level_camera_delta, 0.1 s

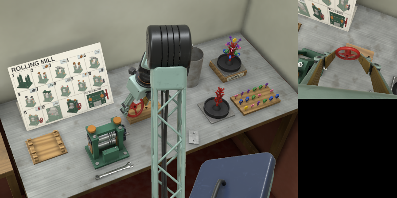R 5 1497 1306, -17 96 22, 79 0 61, 102. Base. Camera 1611, 3 74 67, 100 -4 0

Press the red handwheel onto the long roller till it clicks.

R501497491504485504491 B500500500
